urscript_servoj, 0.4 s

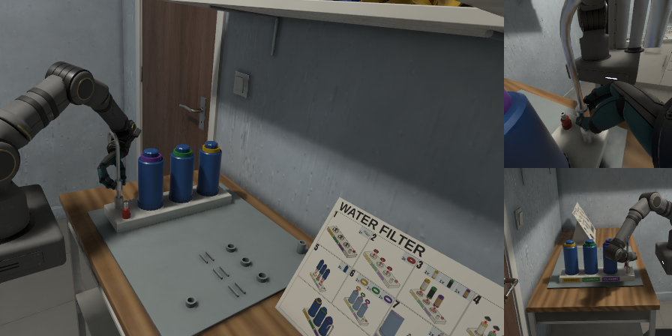R joints -30 54 10 79 158 -106 56, 363 120 126, 12 -78 -62, -99 -15 -1, 15, tips 13 26 104, 21 53 105, 6 54 106. Torso joints 573. Base. Camera 66 -805 608, 61 69 -39, 78 -62 12
servoj([-0.5159, 0.9485, 0.1828, 1.3870, 2.7624, -1.8581, 0.9845])
rq_move(207)
set_thumb([0.013, 0.026, 0.104])
set_index([0.021, 0.053, 0.105])
set_middle([0.006, 0.054, 0.106])
set_torso([0.573])
set_base([0.000, 0.000, 0.0000])

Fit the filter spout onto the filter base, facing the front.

servoj([-0.5160, 0.9541, 0.1825, 1.3859, 2.7617, -1.8531, 0.9856])
rq_move(253)
set_thumb([0.015, 0.048, 0.095])
set_index([0.018, 0.041, 0.101])
set_middle([0.005, 0.042, 0.101])
set_base([0.000, 0.000, 0.0001])
